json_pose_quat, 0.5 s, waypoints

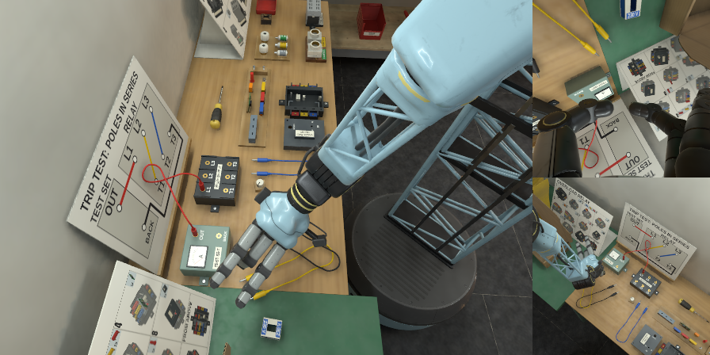R 695 -292 177, 63 -23 -75, 75 43 50, 23, tips 0 -24 158, 30 123 159, 0 22 160, -30 125 157. Camera 845 -87 872, -38 -37 -85, -70 71 1
{"arm": {"position": [0.695, -0.292, 0.177], "rotation": [0.345, 0.528, 0.771, 0.089], "gripper": 0.023, "thumb": [0.000, -0.024, 0.158], "index": [0.030, 0.123, 0.159], "middle": [0.000, 0.022, 0.160], "ring": [-0.030, 0.125, 0.157]}}

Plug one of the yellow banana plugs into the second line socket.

{"arm": {"position": [0.685, -0.274, 0.107], "rotation": [0.295, 0.265, 0.918, 0.015], "gripper": 0.024, "index": [0.030, 0.125, 0.156], "ring": [-0.030, 0.124, 0.157]}}
